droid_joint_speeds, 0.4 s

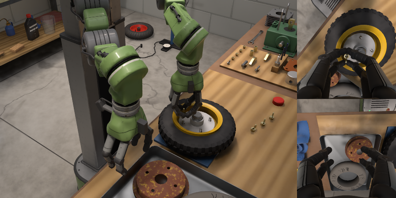R joints 38 -3 56 63 112 157 -15, 426 -466 978, 0 1 -100, 1 100 1, 72, tips 19 -44 147, 18 44 147, -18 44 147, -18 -44 147. L joints -48 13 59 24 40 -119 -48, 425 -187 932, 0 1 -100, 72 69 1, 0, tips 19 5 146, 18 -4 145, -18 -8 146, -18 6 146. Torso joints 784. Base. Camera 770 -876 1566, -45 65 -61, 82 57 0

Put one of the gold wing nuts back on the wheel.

[0.00, 0.00, 0.00, 0.00, 0.00, 0.00, 0.00, 0.43, 0.000, 0.000, 0.000, 0.000, 0.000, 0.000, 0.000, 0.000, 0.000, 0.000, 0.000, 0.000, -0.01, 0.00, -0.07, 0.02, -0.06, 0.09, -0.02, 1.00, 0.000, 0.000, 0.000, 0.000, 0.000, 0.000, 0.000, 0.000, 0.000, 0.000, 0.000, 0.000, 0.000, 0.000, 0.000, 0.000]
